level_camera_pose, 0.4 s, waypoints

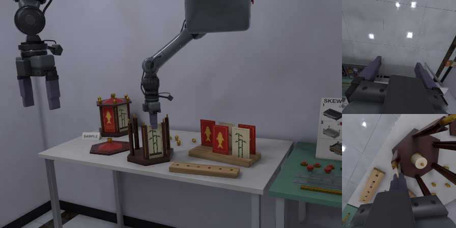R -106 443 1673, 0 100 -1, -35 0 94, 3. L -348 166 921, 0 100 0, -84 0 54, 94. Base. Camera 628, -1 23 97, 100 5 0
R473611668500600499465500594003 L413541480500600500416500554094 B500500500

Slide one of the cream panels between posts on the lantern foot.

R474611668500600499465500594024 L413542480
